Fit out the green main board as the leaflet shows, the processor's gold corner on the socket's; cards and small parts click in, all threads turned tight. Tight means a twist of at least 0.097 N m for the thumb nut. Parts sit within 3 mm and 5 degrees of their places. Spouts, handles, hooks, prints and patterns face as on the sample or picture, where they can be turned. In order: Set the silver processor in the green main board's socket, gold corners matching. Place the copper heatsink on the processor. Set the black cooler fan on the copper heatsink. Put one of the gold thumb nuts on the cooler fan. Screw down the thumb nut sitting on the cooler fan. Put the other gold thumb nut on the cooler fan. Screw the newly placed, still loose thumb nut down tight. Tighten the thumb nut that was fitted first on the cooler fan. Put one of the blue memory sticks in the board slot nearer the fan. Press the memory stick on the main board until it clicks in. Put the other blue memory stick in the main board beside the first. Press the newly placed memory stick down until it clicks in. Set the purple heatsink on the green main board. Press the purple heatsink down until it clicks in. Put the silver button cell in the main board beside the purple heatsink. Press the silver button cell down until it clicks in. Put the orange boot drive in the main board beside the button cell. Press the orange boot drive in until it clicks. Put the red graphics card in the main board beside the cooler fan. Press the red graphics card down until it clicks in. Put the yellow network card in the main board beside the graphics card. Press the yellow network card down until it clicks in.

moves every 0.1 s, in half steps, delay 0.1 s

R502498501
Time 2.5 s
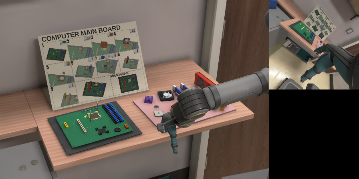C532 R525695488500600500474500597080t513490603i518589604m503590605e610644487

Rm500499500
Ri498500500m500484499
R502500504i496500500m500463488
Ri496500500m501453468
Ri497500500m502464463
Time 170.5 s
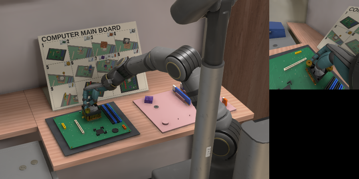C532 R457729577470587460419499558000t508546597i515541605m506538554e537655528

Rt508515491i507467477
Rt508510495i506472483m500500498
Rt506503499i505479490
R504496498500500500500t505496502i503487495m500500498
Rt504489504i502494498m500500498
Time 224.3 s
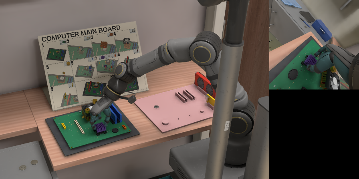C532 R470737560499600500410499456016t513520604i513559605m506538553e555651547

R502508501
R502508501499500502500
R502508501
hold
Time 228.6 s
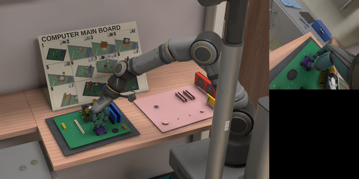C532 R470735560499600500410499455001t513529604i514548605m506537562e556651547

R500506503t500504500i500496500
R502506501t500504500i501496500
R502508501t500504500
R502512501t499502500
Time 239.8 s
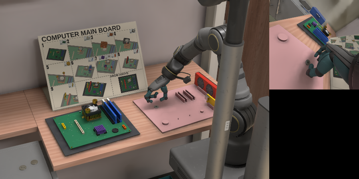C532 R523739604500600500404500472017t514518590i514560592m506537563e571647555

R500532500
R500524500
hold
hold
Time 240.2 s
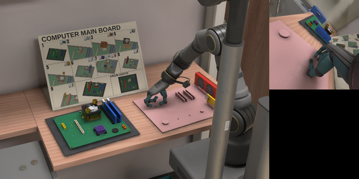C532 R522744604500600500404500472017t514518590i514560592m506537563e569648557

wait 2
R502500501
R502502501
R502504501
R500506503
R500506503
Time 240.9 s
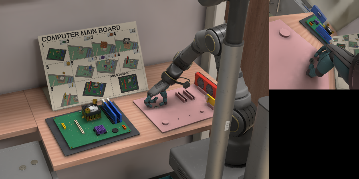C532 R522745604500600500404500472017t514518590i514560592m506537563e569649558

R500506503
R502506501
hold
R502498501
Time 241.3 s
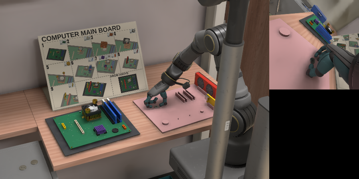C532 R522745604500600500404500472017t514518590i514560591m506537563e568649558

hold
Ri500501501
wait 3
R500500500t501505500i500495500
hold
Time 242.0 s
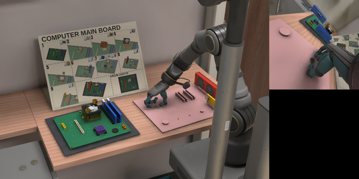C532 R522745604500600500404500472018t514518590i514560592m506537563e568649558

Ri501495500
Ri500495500
Rt500501500i500495500
R502500501t500502500i500495500
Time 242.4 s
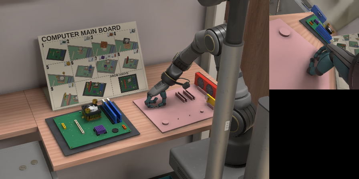C532 R522745604500600500404500472010t514523590i515555592m506537563e568649558

Rt500503500i500495500
Rt500502500i500499500
Rt500501499i500498499m500500499
Rt501502498i501496497m500500497
Ri501496498
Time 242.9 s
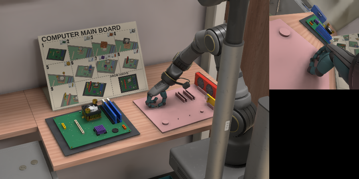C532 R522745604500600500404500472007t514524591i515551592m506537563e568649558

Rt500504499i501495498m500500497
Rt500503499m500500497
hold
Rm500500497
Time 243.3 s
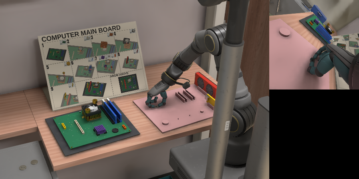C532 R522745604500600500404500472007t515525590i515551592m506537559e568649558

hold
R502498501
R502490501m500500498
R498478499
R485464484500496500500
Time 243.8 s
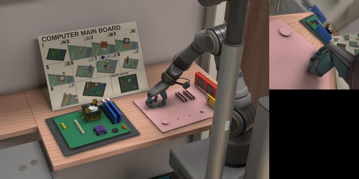C532 R523745604500600500404500472007t515525591i515551592m506537555e569649558

R466454462500488500500
R442456437500478500500
R423466416500466500500
R411476405500460500500
